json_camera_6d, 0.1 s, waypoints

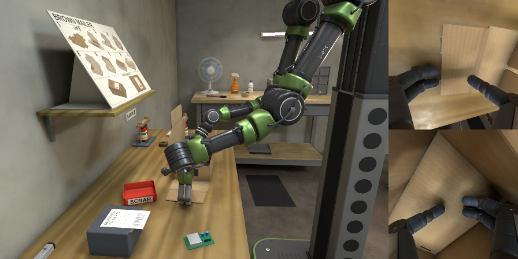R 20 169 1172, -1 96 28, 81 -15 57, 28, tips 0 -23 130, 12 23 131, -12 22 131. L -22 240 897, 5 86 50, 15 -51 85, 48, tips 0 33 129, 12 -32 130, -12 -32 131. Base. Camera 498, -1 -96 -28
{"right": {"position": [0.020, 0.169, 1.172], "rotation": [-0.588, -0.231, 0.775, 0.809, -0.152, 0.568], "gripper": 0.028, "thumb": [0.000, -0.023, 0.130], "index": [0.012, 0.023, 0.131], "middle": [-0.012, 0.022, 0.131]}, "left": {"position": [-0.022, 0.240, 0.897], "rotation": [-0.988, -0.033, 0.153, 0.149, -0.506, 0.850], "gripper": 0.048, "thumb": [0.000, 0.033, 0.129], "index": [0.012, -0.032, 0.130], "middle": [-0.012, -0.032, 0.131]}, "base": [0.000, 0.000, 0.000]}

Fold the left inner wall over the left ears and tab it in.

{"right": {"position": [0.024, 0.180, 1.176], "rotation": [-0.589, -0.228, 0.775, 0.808, -0.178, 0.562], "gripper": 0.043, "thumb": [0.000, -0.036, 0.136], "index": [0.012, 0.023, 0.132], "middle": [-0.012, 0.024, 0.132]}, "left": {"position": [-0.024, 0.248, 0.902], "rotation": [-0.988, -0.030, 0.155, 0.149, -0.507, 0.849], "gripper": 0.048, "thumb": [0.000, 0.033, 0.129], "index": [0.012, -0.032, 0.130], "middle": [-0.012, -0.032, 0.131]}, "base": [0.000, -0.001, 0.001]}
